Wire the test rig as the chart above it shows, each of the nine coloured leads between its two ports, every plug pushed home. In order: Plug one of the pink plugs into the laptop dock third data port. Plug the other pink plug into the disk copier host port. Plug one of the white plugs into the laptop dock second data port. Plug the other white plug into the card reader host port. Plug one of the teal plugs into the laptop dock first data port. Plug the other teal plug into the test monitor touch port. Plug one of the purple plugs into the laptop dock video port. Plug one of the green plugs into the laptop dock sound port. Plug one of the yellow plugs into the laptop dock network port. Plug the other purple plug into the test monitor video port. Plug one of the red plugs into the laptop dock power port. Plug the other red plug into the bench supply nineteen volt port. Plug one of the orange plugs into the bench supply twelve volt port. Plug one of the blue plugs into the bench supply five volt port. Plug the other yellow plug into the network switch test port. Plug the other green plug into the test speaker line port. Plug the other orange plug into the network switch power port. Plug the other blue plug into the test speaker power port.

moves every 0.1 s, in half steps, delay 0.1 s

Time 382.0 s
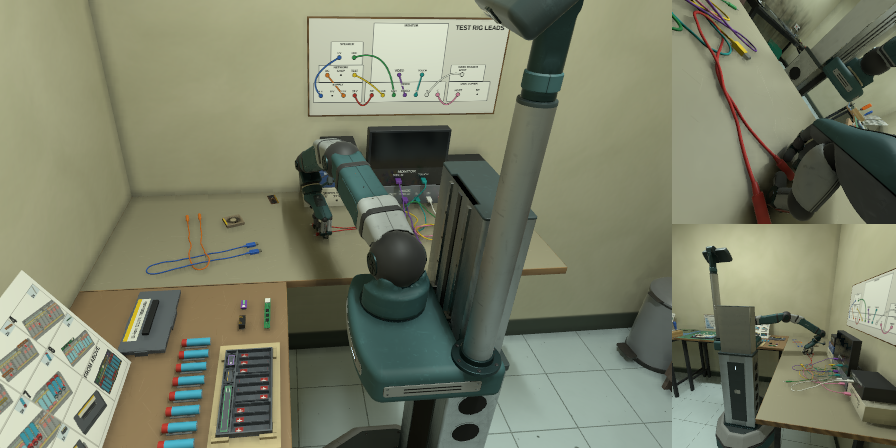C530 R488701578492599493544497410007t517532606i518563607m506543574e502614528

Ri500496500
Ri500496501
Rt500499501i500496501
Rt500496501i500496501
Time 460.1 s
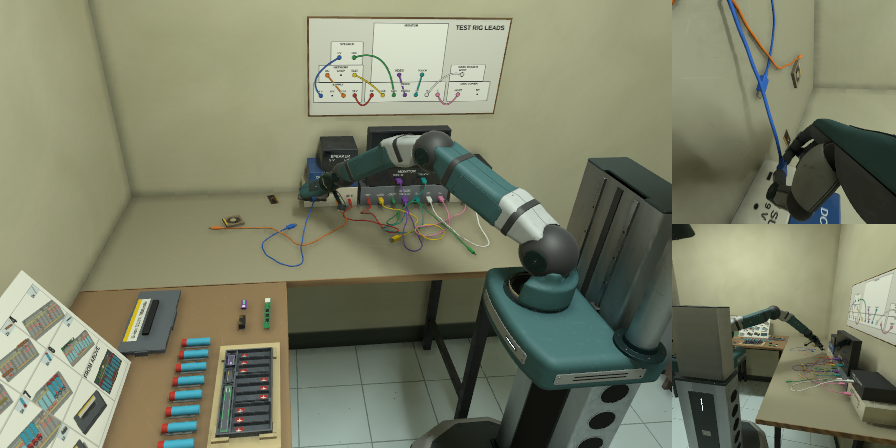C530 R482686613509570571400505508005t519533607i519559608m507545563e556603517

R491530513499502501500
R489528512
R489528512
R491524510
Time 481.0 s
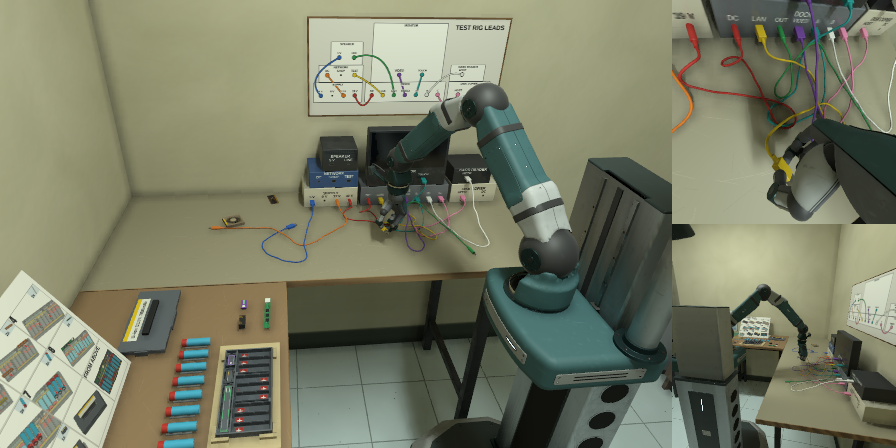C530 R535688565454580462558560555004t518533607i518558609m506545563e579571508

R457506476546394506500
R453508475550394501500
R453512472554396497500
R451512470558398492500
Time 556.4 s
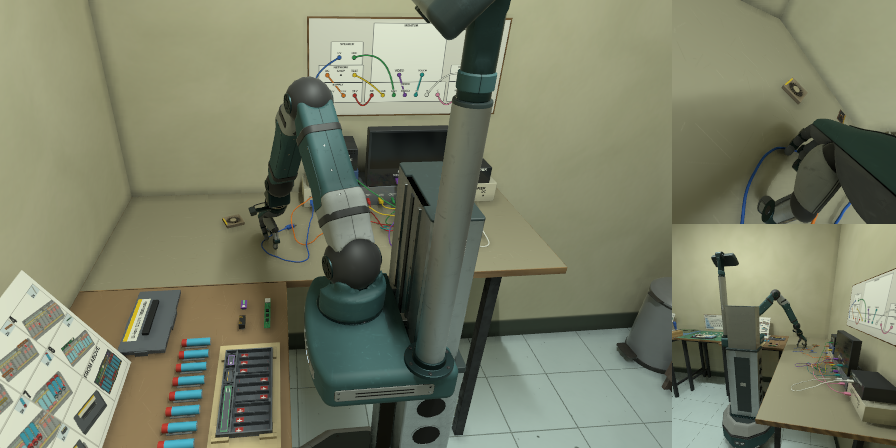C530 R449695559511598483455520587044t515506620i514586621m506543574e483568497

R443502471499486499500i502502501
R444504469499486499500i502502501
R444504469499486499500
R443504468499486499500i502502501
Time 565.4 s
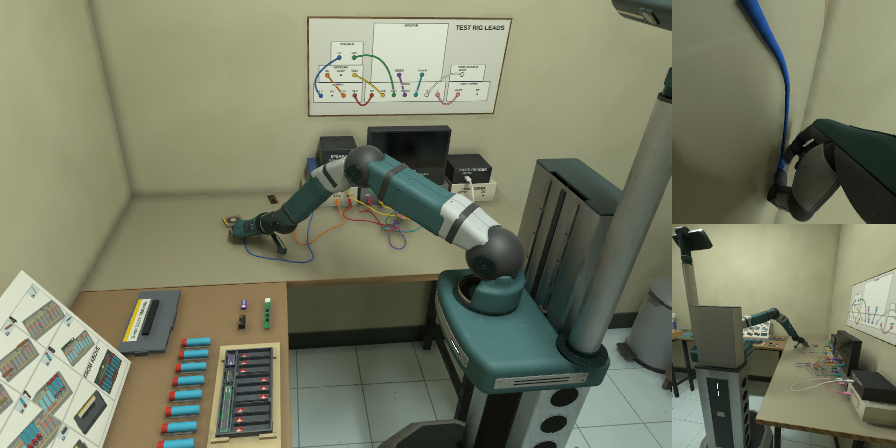C530 R428699579485556581401497484005t518533606i519560608m507544566e515607504

hold
Rt501506497i501492496m499500500
R500502503t501511494i502487492
R500490503t502515492i503483490m500500499
R500470503
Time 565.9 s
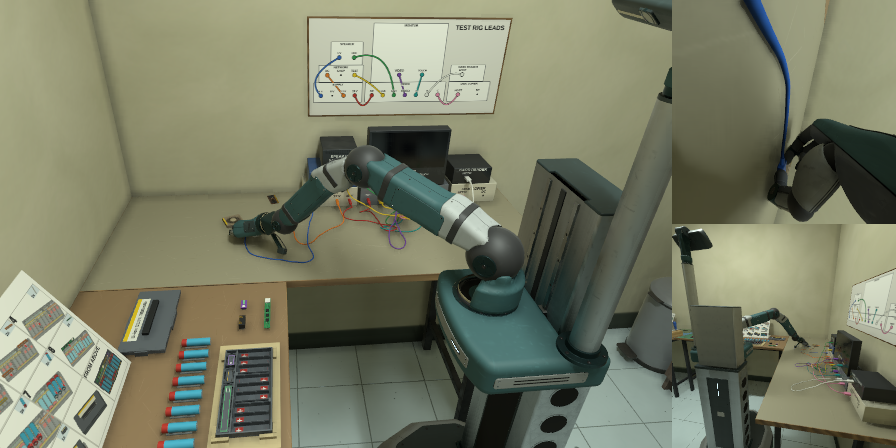C530 R428699579485556581401497484004t517533606i518560608m506544565e515607504

R499444501t502514493m501501498
R499426499499500499500t501510495i502488494m500501498
R500414497496502499500t501507496i501491495
R500404500493502499500t501508496
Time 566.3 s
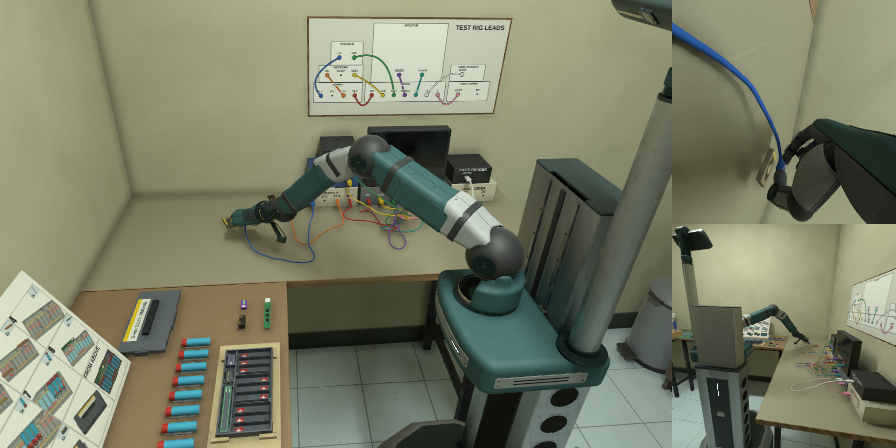C530 R428687580485557581401498484005t518533607i519559608m506545563e517601503

R501396501490504499500t501507496
R501392501489504498500t500507496
R500400500491504498500
R499418501493504499500
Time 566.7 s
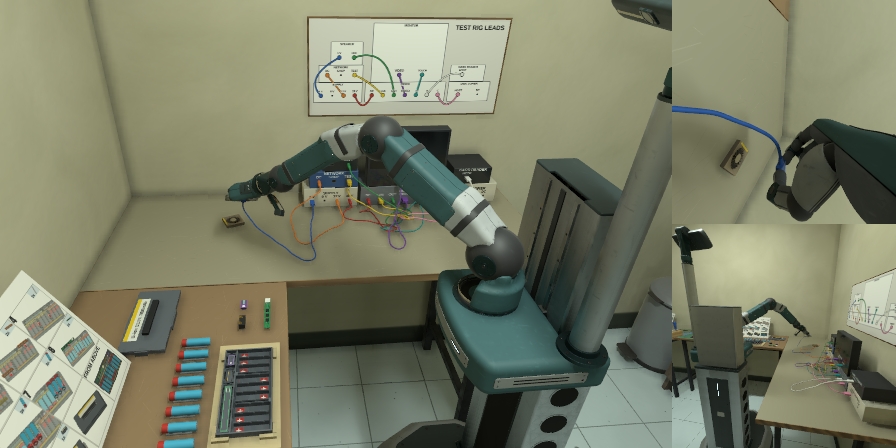C530 R428666579488562578401497486005t518533607i519559608m506545563e522588499

R499446501
R500476503497502500500
hold
hold
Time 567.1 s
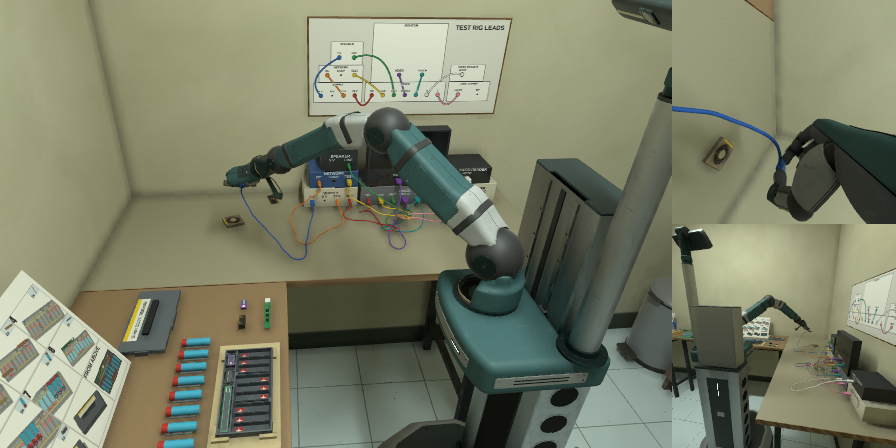C530 R428657579489564576401497488005t518533607i519559608m506545563e525583497

R500500500
hold
B493500499
B481500499
B466500500
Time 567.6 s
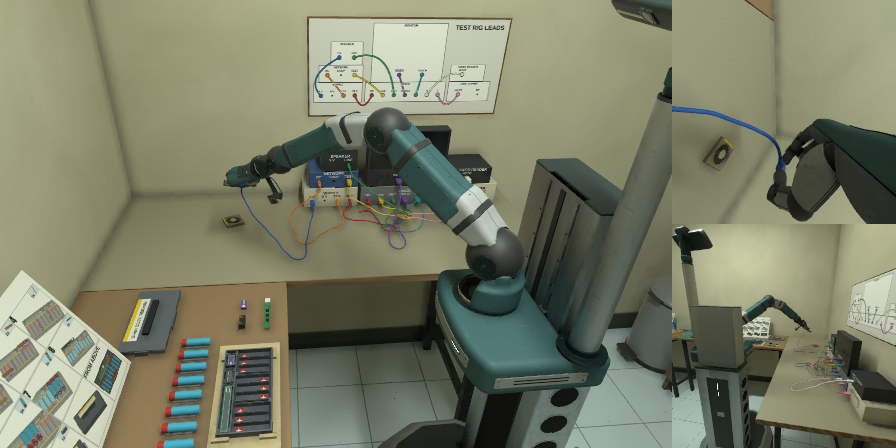C530 R428657580489564576401497488005t518533607i519559608m506545563e526583497

R506496500500500500500 B454500500
B444500500
B438500500
B436500500
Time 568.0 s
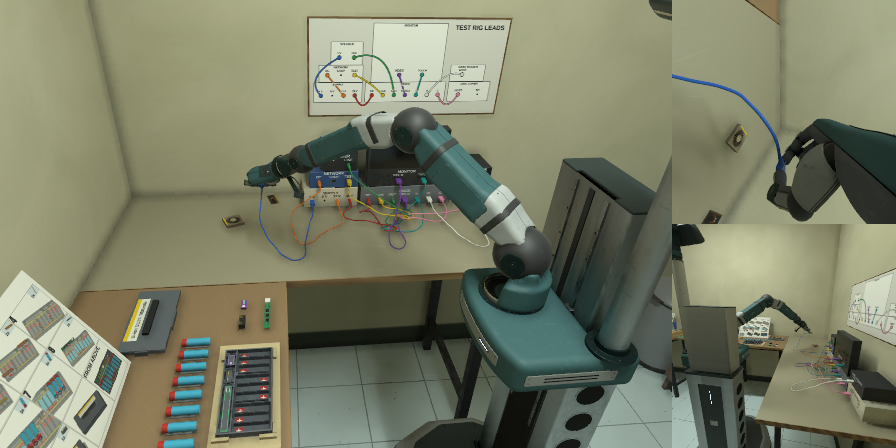C530 R446657581489564576401497488005t518533607i519559608m506545563e543583499

B437500500
B443500500
B452500500
B464500500
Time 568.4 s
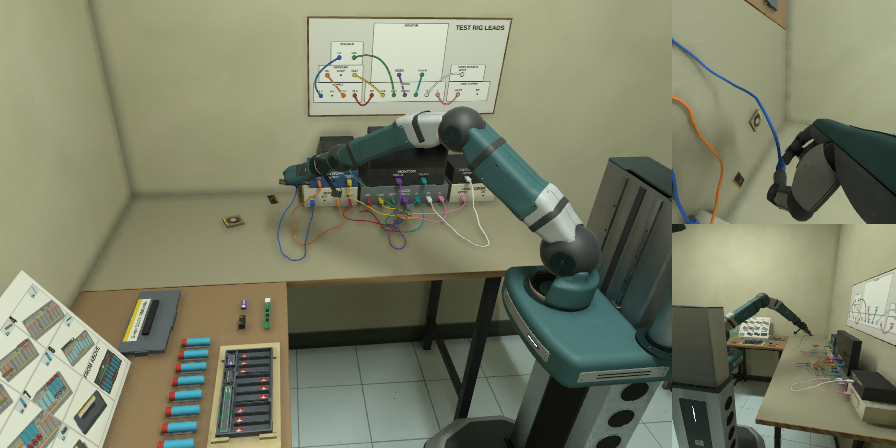C530 R472657584489564576401497488005t518533607i519559608m506545563e568583501

B478500500
hold
R497502500
hold
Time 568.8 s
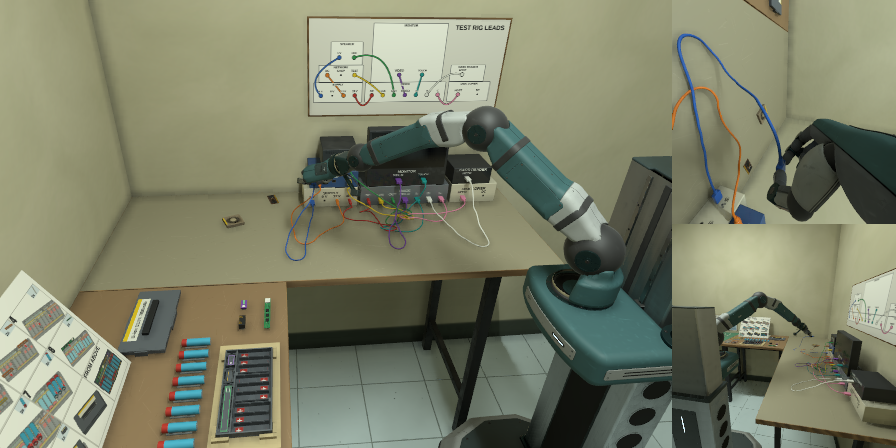C530 R482657585489564576401497488005t518533607i519559608m506545563e579583502

hold
hold
hold
R516488522499504499500
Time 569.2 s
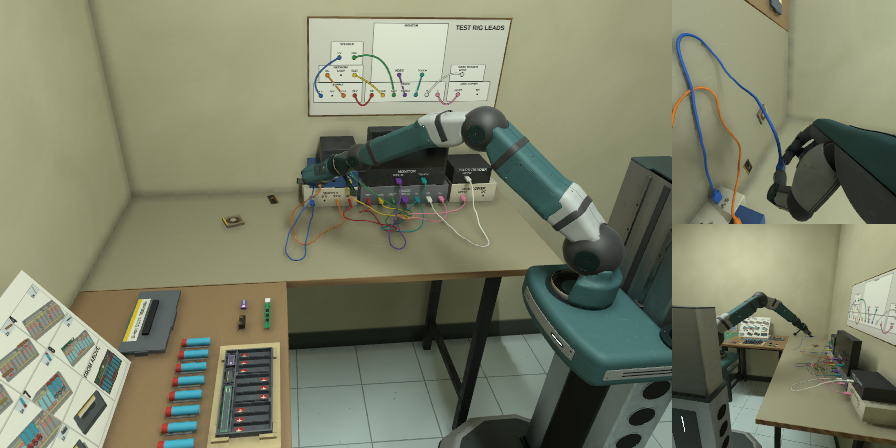C530 R482657585489564576401497488005t518533607i519559608m506545563e578583502

R533474545499508499500
R550462568499512499500
R556462579498514496500
R554472587498514496500
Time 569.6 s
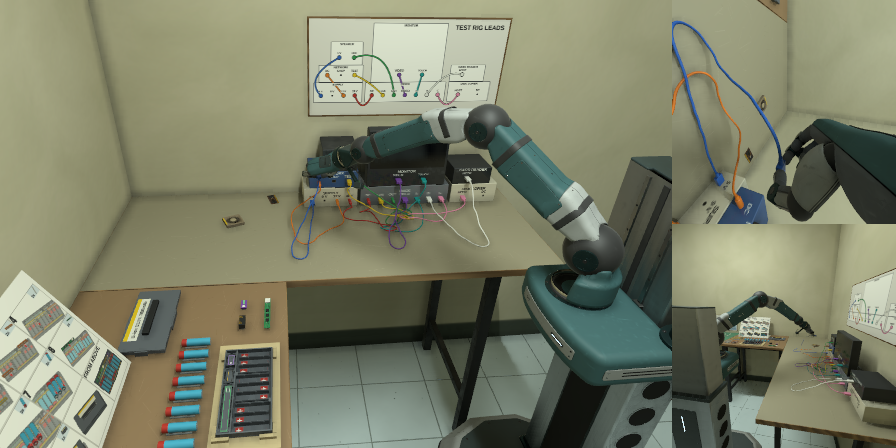C530 R487653593493565576400498493005t518533607i519559608m506545563e581582504

R546488586499514499500
R536506577500512500500t500509495i502489494
R527510564500508500500t500511494i502488493
R515508540t500509495i502489494
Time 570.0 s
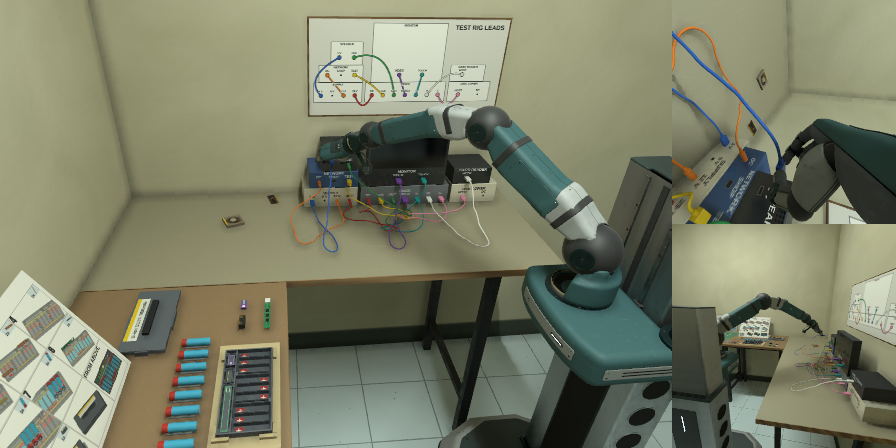C530 R497650609501566575400500502005t518533607i519559608m506545563e583586511

R505504515500502500500t500507496i501491495
hold
hold
hold
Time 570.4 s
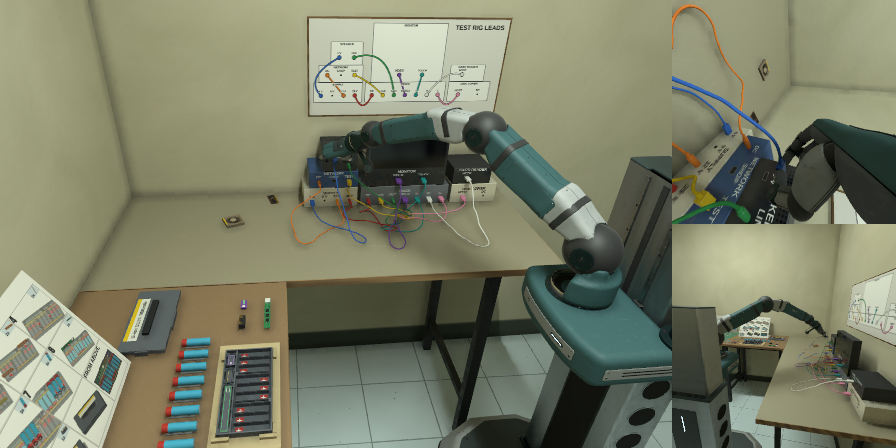C530 R499651614503566575400500505005t518533607i518559608m506545563e583589514

hold
hold
R496510504
R494522510499500499500
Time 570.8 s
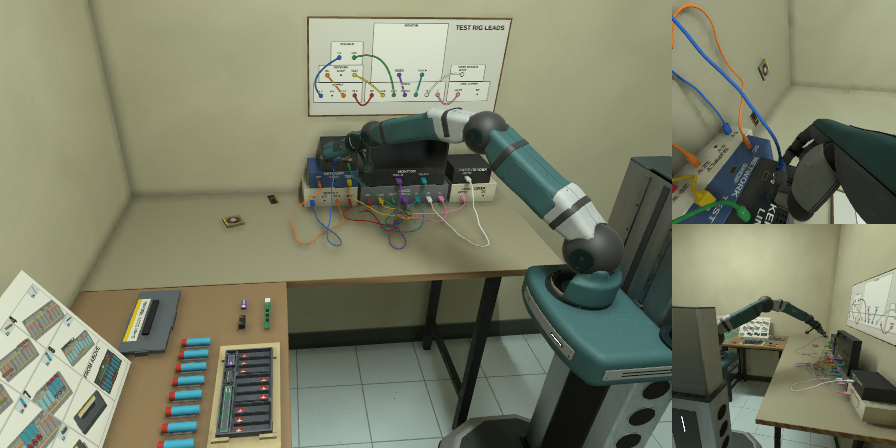C530 R499651614503566575400500505005t518533607i518559608m506545563e583589514

R491530513
R489528512499500499500
R488526511499500499500
R488526511
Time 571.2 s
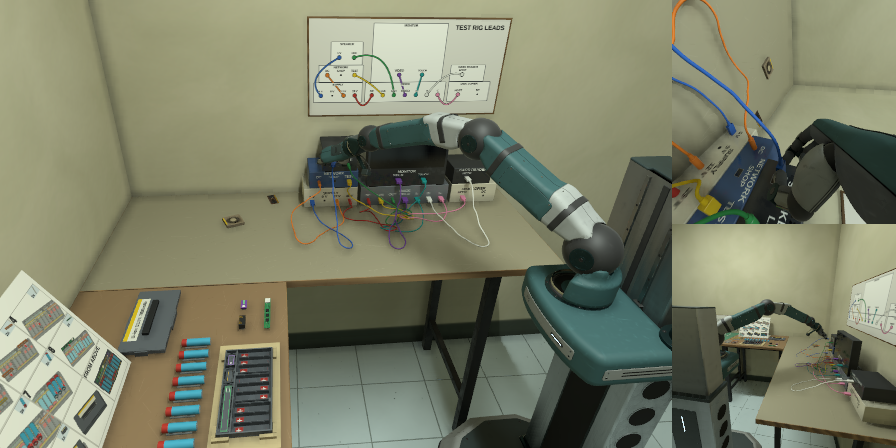C530 R497656617504567574400501505005t518533607i518559608m506545563e582595516

R493516507
hold
hold
hold
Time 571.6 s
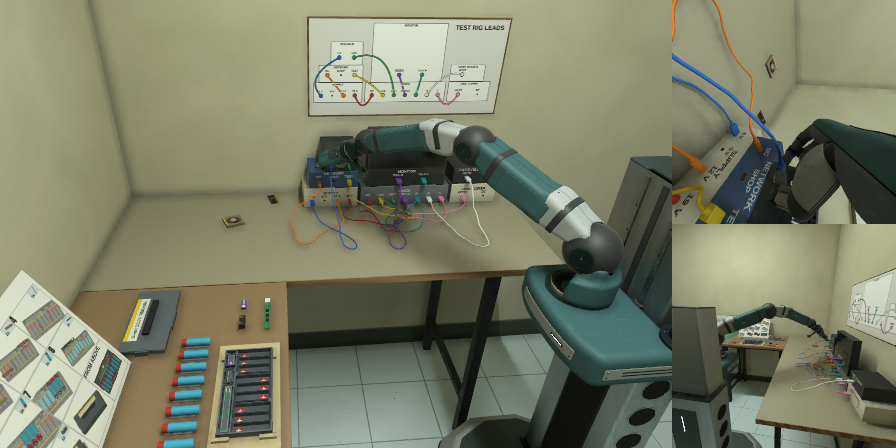C530 R496660618504567574400501505005t518533607i518559608m506545563e580599518

hold
hold
R500500503
R499502507
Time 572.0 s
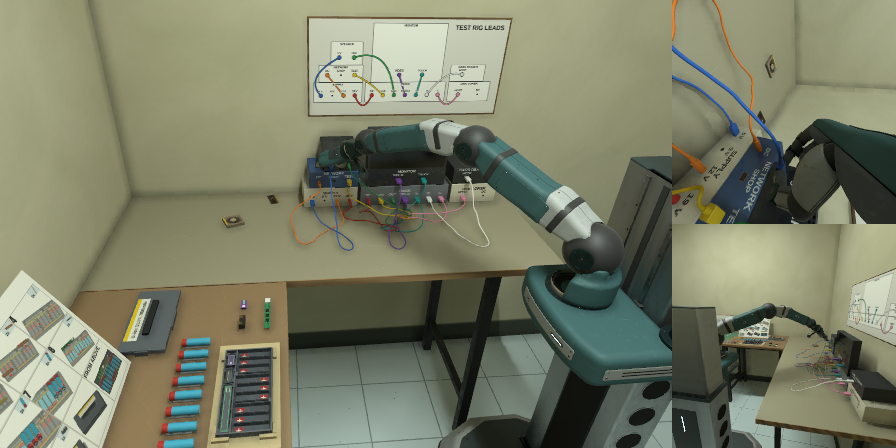C530 R496660618504567574400501505005t518533607i518559608m506545563e580599518

R499502507499500499500
R499500507
R499498507500500500500
R499500507
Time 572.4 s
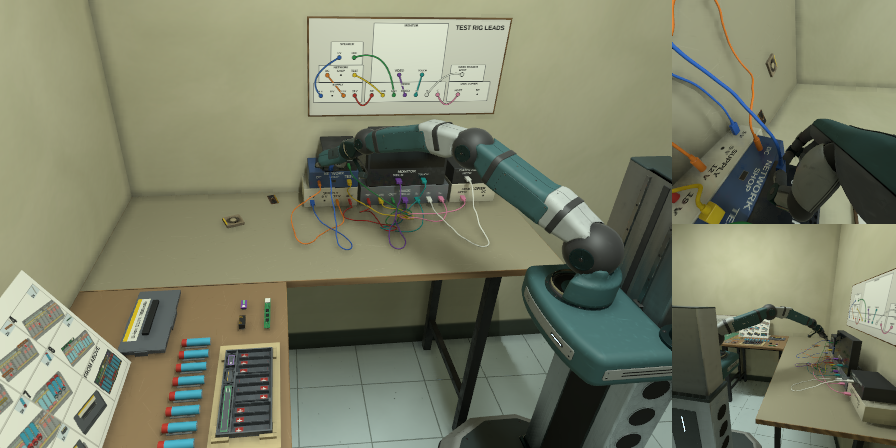C530 R496660620505567574400502505005t518533607i518559608m506545563e580601518

hold
R500500506
R499500507t500509495i502489494
R498500509500500500500t500511495i503488493
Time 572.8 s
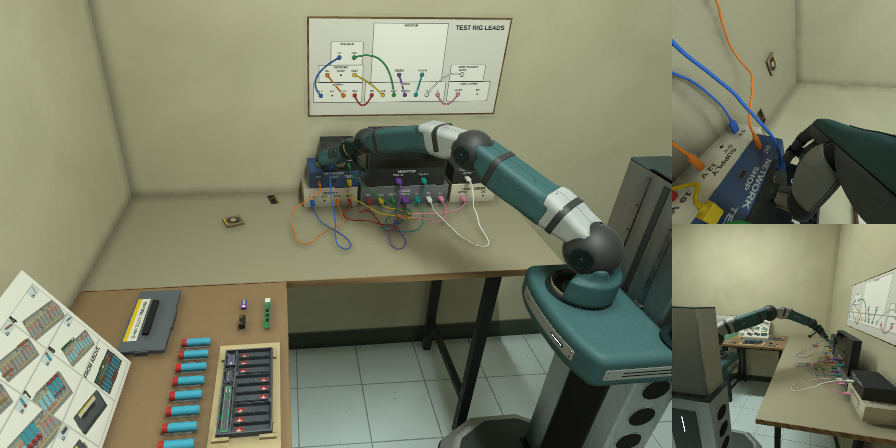C530 R496660620505567574400502505005t518533607i518559608m506545563e580602519

Rt500512494i503486492
Rt500514493i503485491
Rt500516491i501484490
Ri503483490
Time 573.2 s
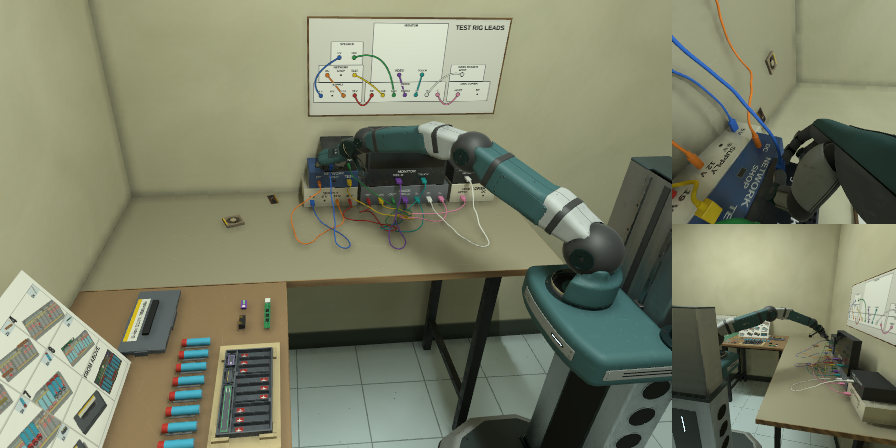C530 R496660621505567574400502505005t518532607i519559608m506545563e579603519

Rt500517490
hold
hold
hold
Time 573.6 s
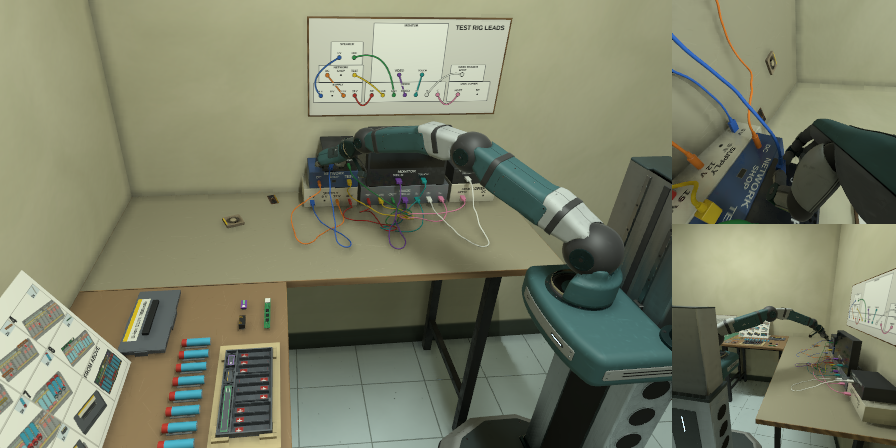C530 R495660621505567574400502505005t518532607i518559608m506545563e579603519

hold
hold
hold
hold
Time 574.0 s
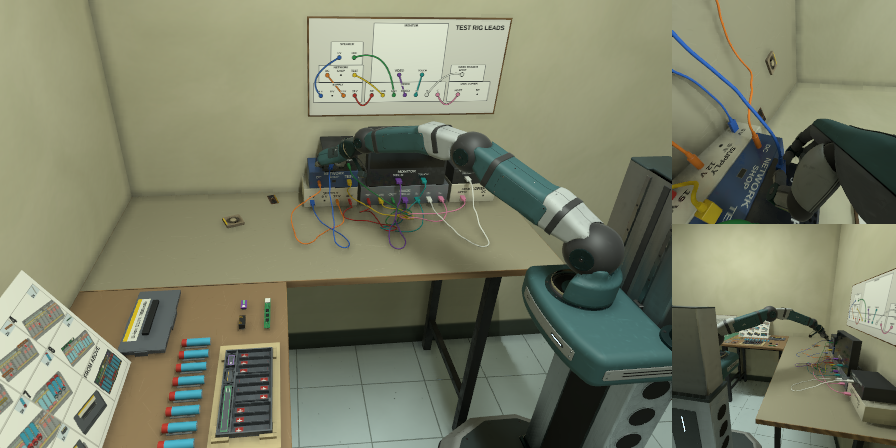C530 R495660621505567574400502505005t518532607i518559608m506545563e579603519

R502500504506498500500t500515492i504484491
R503500505513494501500t499512493i503487492
R505500507520492499500t499510494i502488493
R505500507523492499500t499509495i502490494
R505500507521492497500t498508496i501491495
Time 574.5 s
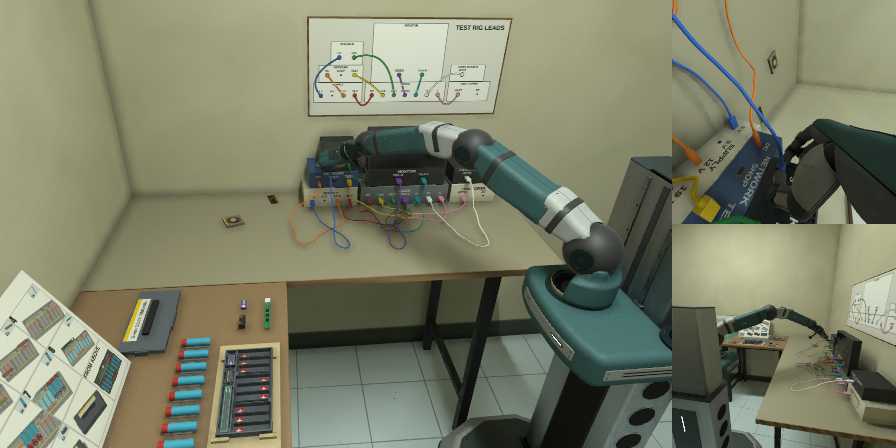C530 R496660621503561579400502502005t518532607i519559608m506545563e580601519

R505498507515494498500t499507497i502491496
R505498507510496498500
Rt499506497i502492496
hold
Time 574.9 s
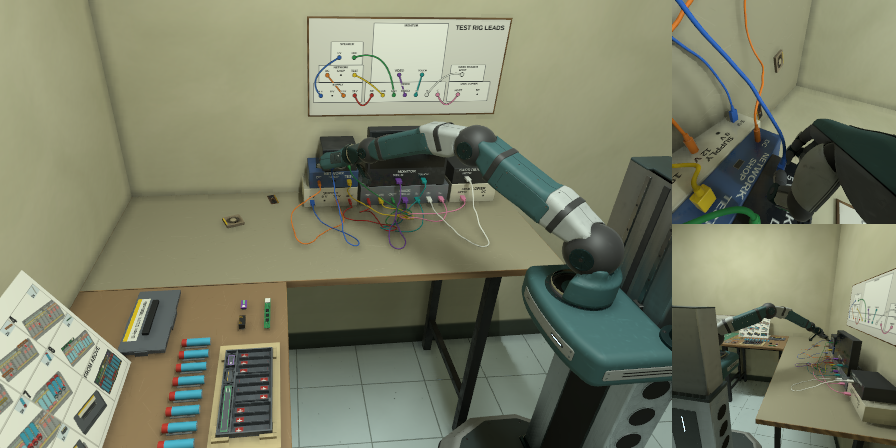C530 R496659622500552585400504498005t518533606i519559608m506545563e581599518

Ri501492497
Rt498505497
hold
Rt499508496i501490495m500500501
